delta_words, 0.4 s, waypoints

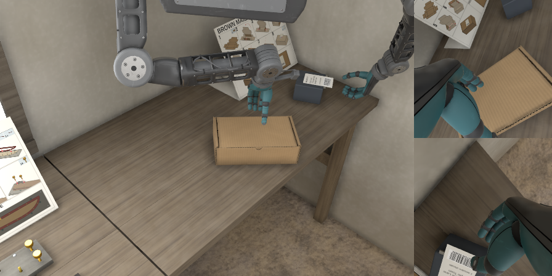R 553 867 1364, -77 33 55, 33 94 -11, 33, tips 15 23 124, 21 71 125, 4 71 125, -12 72 122. L 178 772 1032, 0 97 -24, 5 -24 -97, 93, tips 15 7 124, 21 -101 126, 4 -101 125, -12 -102 122. Base. Camera 966, 1 65 76, 100 -1 0

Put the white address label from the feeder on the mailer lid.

R left 44 down 21 away 37 cw 1 close 1t500500500m500500500r500501500 L right 0 open 1t500501500m500501501r500500500 B500500500
